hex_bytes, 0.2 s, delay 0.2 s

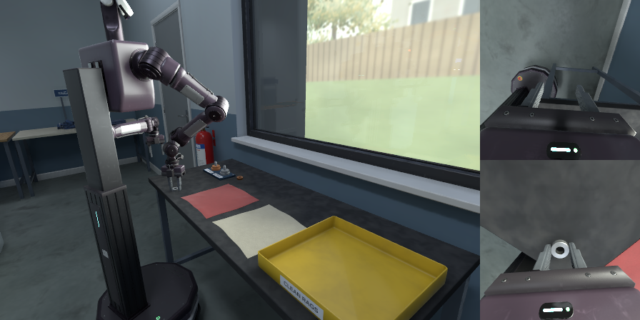R -363 513 1279, 0 100 0, 98 0 -20, 35. L -562 423 1658, 0 100 0, 83 0 55, 64. Base. Camera 526, -1 28 96, 100 5 0

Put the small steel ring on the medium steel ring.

8258225FF800800800CCB80080080080080080069F800800800
